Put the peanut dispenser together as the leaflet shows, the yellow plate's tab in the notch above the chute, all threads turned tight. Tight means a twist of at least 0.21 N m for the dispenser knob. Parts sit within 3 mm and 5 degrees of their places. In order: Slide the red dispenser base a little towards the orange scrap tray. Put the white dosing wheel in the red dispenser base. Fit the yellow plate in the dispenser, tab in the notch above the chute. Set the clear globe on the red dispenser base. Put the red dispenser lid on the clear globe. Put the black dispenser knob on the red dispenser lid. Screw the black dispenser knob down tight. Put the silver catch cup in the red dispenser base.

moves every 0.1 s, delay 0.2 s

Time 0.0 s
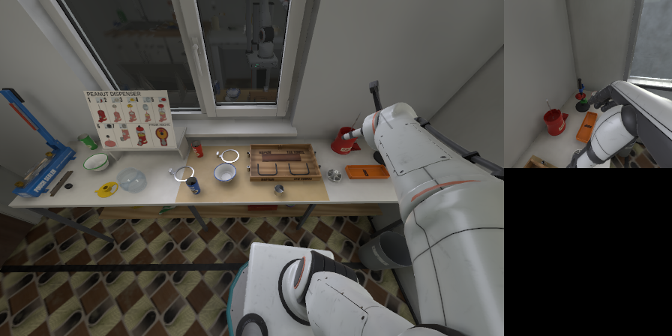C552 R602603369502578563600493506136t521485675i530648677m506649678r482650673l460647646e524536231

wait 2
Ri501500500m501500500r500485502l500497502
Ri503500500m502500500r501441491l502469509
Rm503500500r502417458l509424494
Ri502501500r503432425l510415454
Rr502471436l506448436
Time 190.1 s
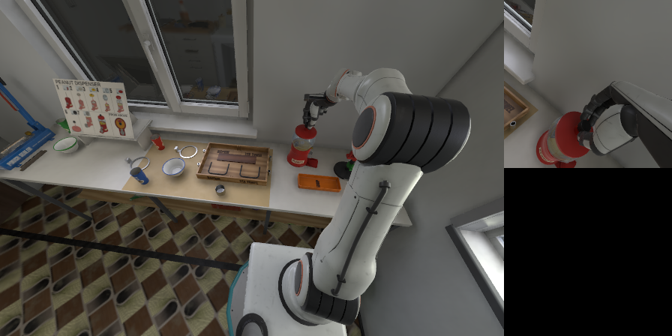C552 R567634425499600500500500600022t521545677i534588678m509588677r485560579l469559572e547541296

R499500499500523499500
R499500499500524499500
R499500499500524499500
R500500499500527499500
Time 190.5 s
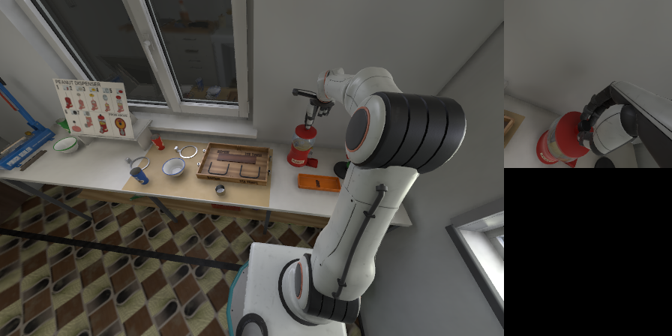C552 R567634425499600500537501593022t521545677i534588678m509588677r485560579l469559572e543540294

R500500499500533499500
R500500500499538499500
R501500500499540499500
R501500500499541499500t503514496m499494498
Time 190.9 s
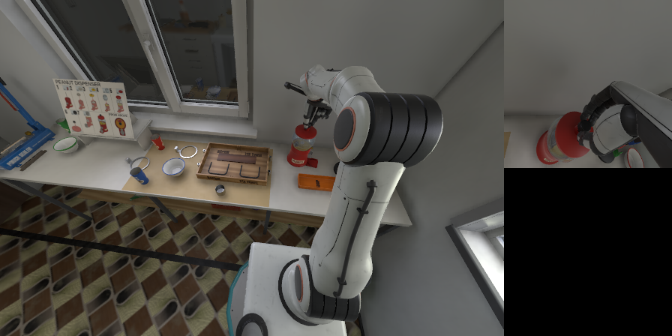C552 R567634425499600501572500569022t521545677i534589678m509588677r485560579l469559572e540542298

R501500499499539499500t502506498i499498499m500498499
R501500499499536499500t500500499i500501500m500501500
R501500499499521499500t500499500i500502500m500502500
R501500499499503500500i500502500m500502500
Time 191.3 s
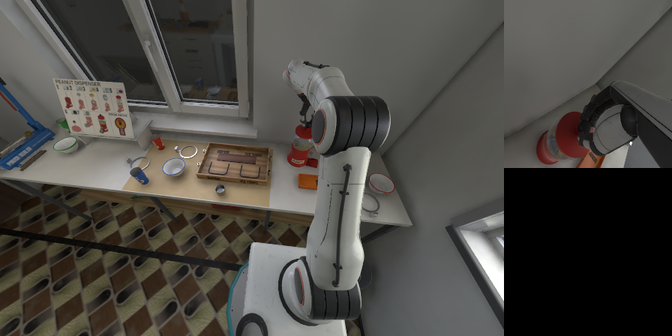C552 R567634425499600501599500517023t521544677i534588678m509587677r485560579l469559572e536551311

R501499498499486500500t501499500i500503500m500503500
R501499499500474500500t500496500i500505500m500505500r500500501l500500501
R501499498500465500500t500494499m500505500r501496504l500499502
R501499498501459500500r500497509l501497507
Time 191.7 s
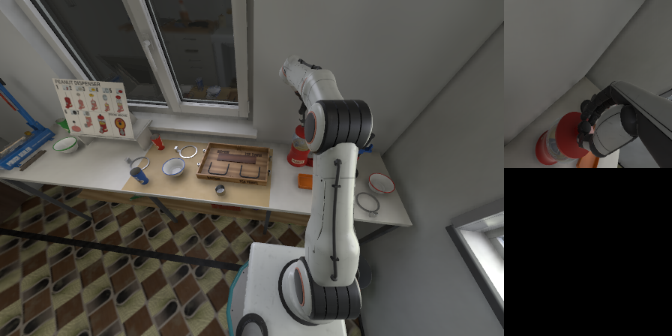C552 R567634425500600500600500507028t522541677i534591678m509590677r485560579l469559572e536554315

R500498499501458501500t500498500i500501500r500499506l501498504
R500498498501460501500t500501500r500500504l501498507
R500498499502464501500m500501500r500500503l501499506
R500498499502470501500t500501500
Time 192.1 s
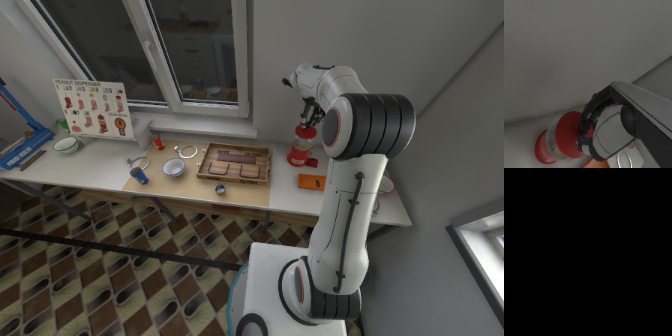C552 R567635425500600499580501560038t521536676i534595678m509595677r486557587l469557578e539544302

R500497499502474501500r500500503
R500498499501477501500r500500503l501500501
R501498499501478501500r500500503
R501498499501478501500l500500501
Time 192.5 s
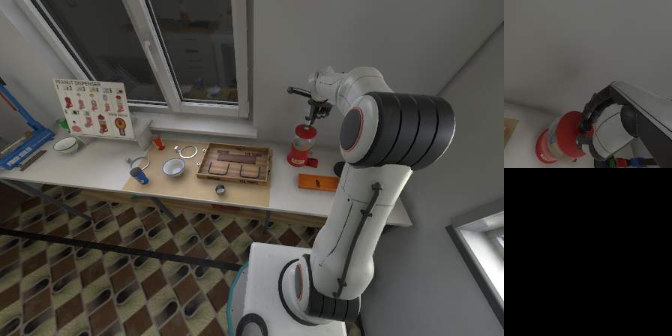C552 R566635425500600499543501590037t521537676i534595678m509596677r486557590l470556584e542541295

R501498499501478501500
R501499499501478501500r500500501
R500499499501477501500
R500499499500476501500
